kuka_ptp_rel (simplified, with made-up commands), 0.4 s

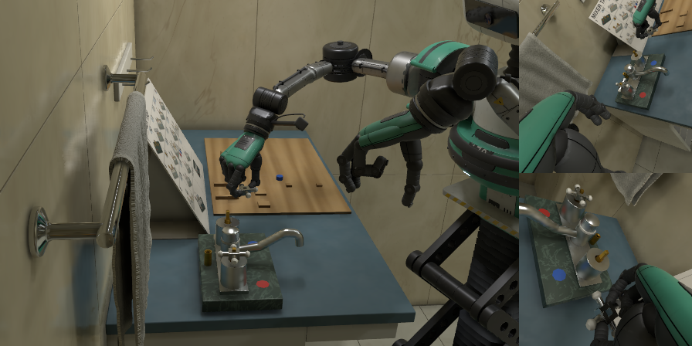R joints 95 77 -93 110 81 -47 10, 524 -289 102, -1 0 -100, 90 43 -1, 14, tips 17 26 107, 18 65 108, 7 45 63, -10 42 56, -22 42 51. L joints 85 46 -41 93 92 -93 -16, 531 174 320, 0 0 -100, -49 87 0, 69, tips 15 -4 125, 24 -89 126, 6 -89 126, -10 -40 66, -21 -39 60. Torso joints 212. Base. Camera 1053 780 669, -43 -81 -39, -89 45 5

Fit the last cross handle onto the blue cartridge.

R: PTP_REL {A1 1.53, A2 -12.71, A3 1.99, A4 -6.05, A5 -9.68, A6 -7.09, A7 19.58}
R: GRIP(0.0)
L: PTP_REL {A1 0.00, A2 -0.01, A3 -0.01, A4 0.09, A5 -0.02, A6 0.00, A7 0.08}
L: GRIP(69.3)
